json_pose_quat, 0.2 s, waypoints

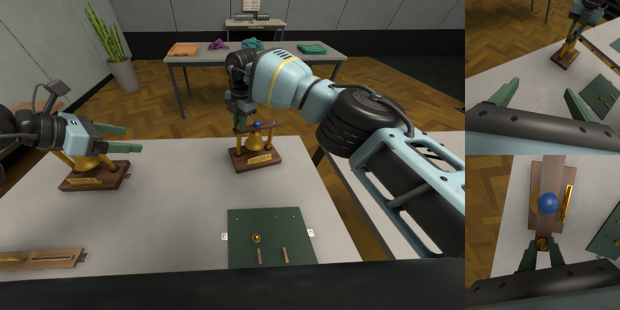R 632 -50 1008, -1 0 -100, -83 -56 1, 23. L 487 260 1087, 53 -55 -64, -72 -70 1, 90. Base. Camera 166 -4 1364, 67 -3 -74, -4 -100 0
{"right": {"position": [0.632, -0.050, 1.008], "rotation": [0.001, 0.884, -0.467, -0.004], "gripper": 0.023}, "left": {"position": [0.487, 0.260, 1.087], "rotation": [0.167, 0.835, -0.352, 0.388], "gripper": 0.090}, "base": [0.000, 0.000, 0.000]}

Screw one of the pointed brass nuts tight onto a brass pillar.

{"right": {"position": [0.633, -0.050, 1.008], "rotation": [0.005, 0.863, -0.505, -0.002], "gripper": 0.015}, "left": {"position": [0.487, 0.261, 1.087]}}
